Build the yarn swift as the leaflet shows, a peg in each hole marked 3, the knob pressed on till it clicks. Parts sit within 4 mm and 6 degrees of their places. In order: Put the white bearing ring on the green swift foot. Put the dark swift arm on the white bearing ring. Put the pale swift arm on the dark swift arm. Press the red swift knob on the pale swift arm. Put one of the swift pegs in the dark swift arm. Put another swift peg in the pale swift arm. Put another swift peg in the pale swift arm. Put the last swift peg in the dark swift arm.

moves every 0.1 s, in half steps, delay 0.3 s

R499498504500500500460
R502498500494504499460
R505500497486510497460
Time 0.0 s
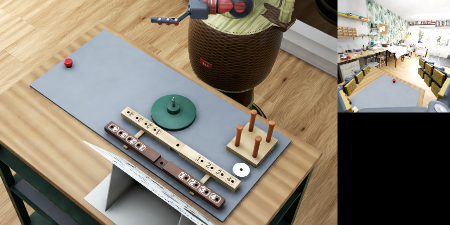C551 R484784595401507512511489599132e559695649

R508502491478516496500
R510506490475518493460
R510506488473520493460
R513506486471522494460
R516508483469522494465
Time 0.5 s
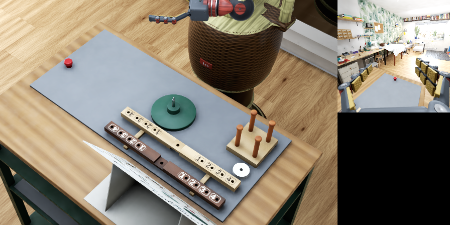C551 R485785593402510519519499598115e559696647

R518512479469522492500
R521512474469522492500
R524516468469524492500
R528518461469524494500
R531520455467522492500
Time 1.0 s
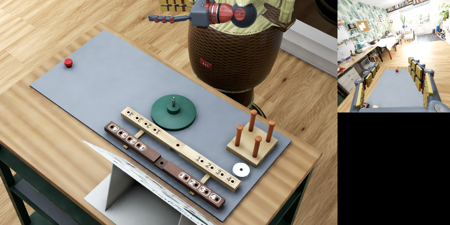C551 R489788588408523532537522590081e559697640

R534522451467522492500
R538524448467522492500
R542528441469524494500
R545530433469522494500
R548532430469522492500
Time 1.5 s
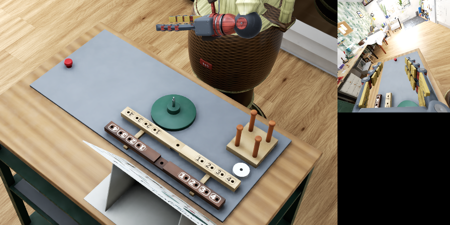C551 R497793577418539542556542571066e559700630

R551534426467522492500
R553534425467524492500
R556538421467524492500
R557538417467522492500
R557538415467522494500
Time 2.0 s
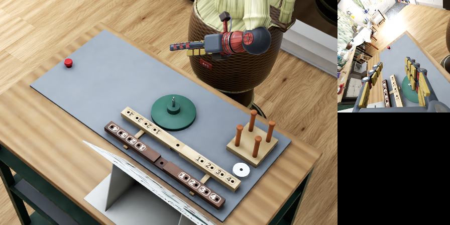C551 R509802558430555545571554545066e560705617

R557536417467522494500
R556538419467522492500
R556536419467522492500
R554536421467522492500
R551534424467522492500
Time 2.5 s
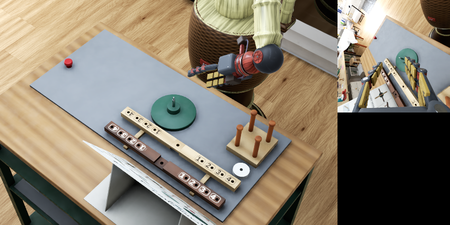C551 R524812537442571541580558514066e562712603

R548532428465522491500
R545528433465522493500
R542526439467522494500
R540524442467522492500
R537522446467522492500
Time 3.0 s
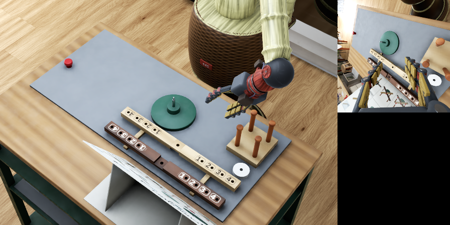C551 R538821517454584529583552481066e564719594

R531520453467522492500
R528518461465522491500
R523512466465522491500
R522510472467522494500
R517508473469522494500
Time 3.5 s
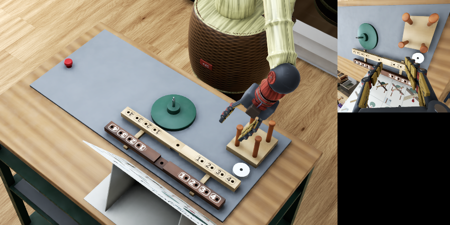C551 R547828503464592514579538453066e566723591

R514508478469522492500
R512504482469520492500
R509502487471520494500
R508500489472518495500
R508502491477516494500
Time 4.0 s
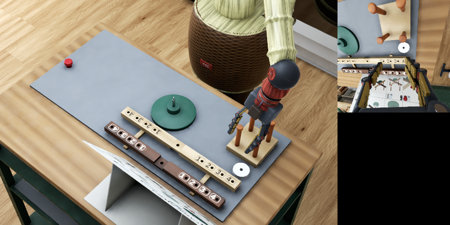C551 R552831495470595494569517430066e566721594

R505500493483510495500
R502500498492506498500
hold
hold
hold
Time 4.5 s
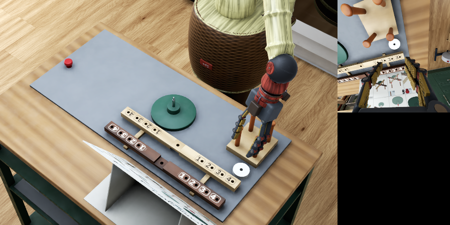C551 R554833492473594480559500420066e566719599

hold
hold
R499494506
R498492508
hold
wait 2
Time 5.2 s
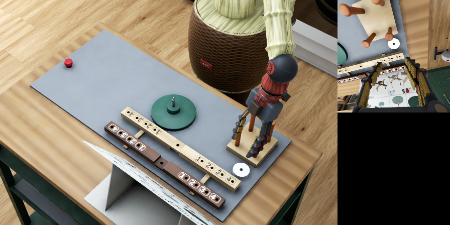C551 R554833492472594480559500419066e566719599

hold
R500500502
R499512504e502526492
R501528504e501544494
R501546504e502560492
R500552502e502562490
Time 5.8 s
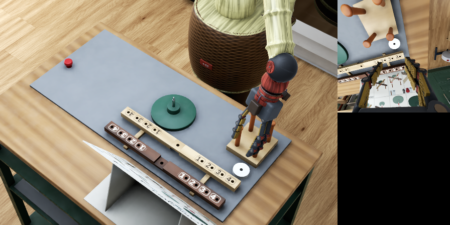C551 R554832492472594480559500419066e566718600

R500560502e501562486
R499554504e500556488
R499542504e502550492
R499536504e501550494
R499540504e502552492
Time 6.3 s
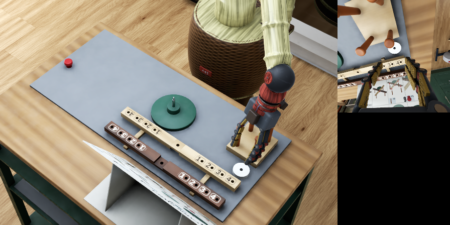C551 R554844492472594480559500419066e566730599

R500536502e502550492
R500522502e501542496
hold
hold
hold
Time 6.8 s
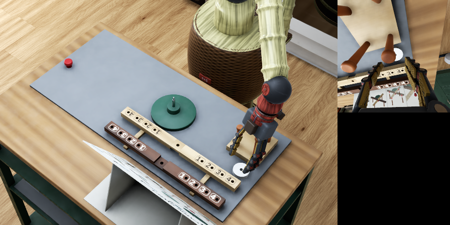C551 R554856492472594480559500419066e566741599

hold
hold
R504520499
R507540495
R507550497500498500500
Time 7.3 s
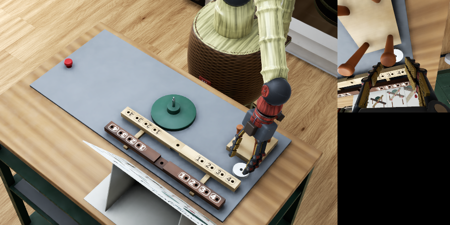C551 R554857492472594480559500419066e566744600

R504536499
R502516502
R501504504
hold
R499498504500500500478
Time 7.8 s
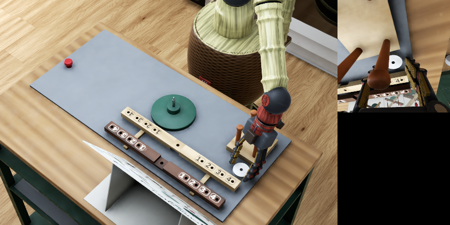C551 R555865491472594480560500420066e567748596

hold
hold
hold
hold
R499498504
hold
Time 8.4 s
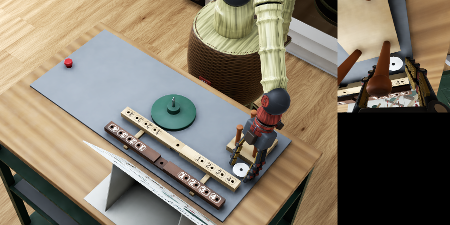C551 R555866491473594480559500420067e567748596

hold
hold
hold
R499500504500500500490
hold
hold
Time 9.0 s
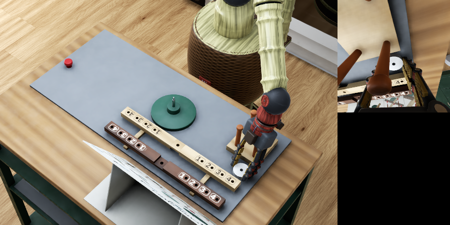C551 R555866491473594479560500420052e566748596

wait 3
R497474506
R494444511
R481412525500492500500
R465404544500486500500
R448410561500480500500
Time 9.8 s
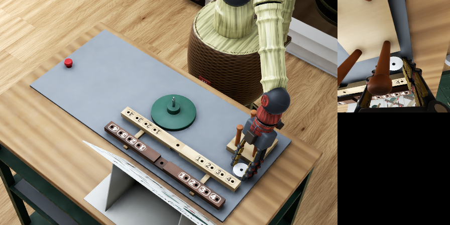C551 R555865491473594480560500420051e566747597

R435424573500476500500
R429442582502472500500
R427452586502472500500
R424462587502472502500
R422466589502474502500
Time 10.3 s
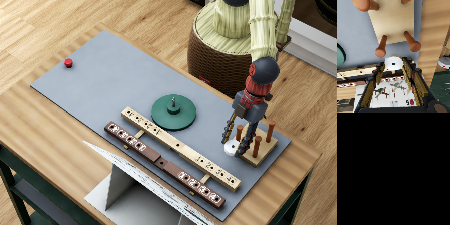C551 R546845502476594475570499428051e561734614

R422474591502474500500
R421476593502474500500
R419482592502472500500
R419484592502472502500
R424494589502476502500
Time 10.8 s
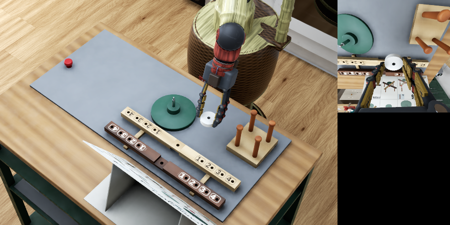C551 R527836523483594470585499447051e556725637

R429502584502480502500
R440514570502486502500
R451524554
R471532535502498500500
R486532518
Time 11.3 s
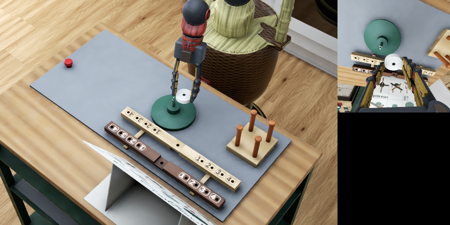C551 R508834545490594467595499468051e555721653

R497518507
hold
hold
hold
R499498504
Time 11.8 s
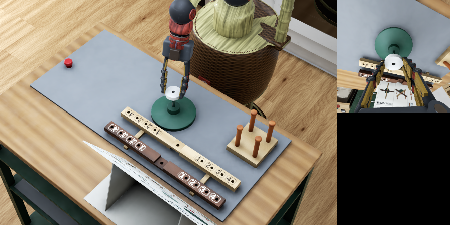C551 R501842553491594467596500471051e553722653

hold
hold
R500498502
hold
R500498502
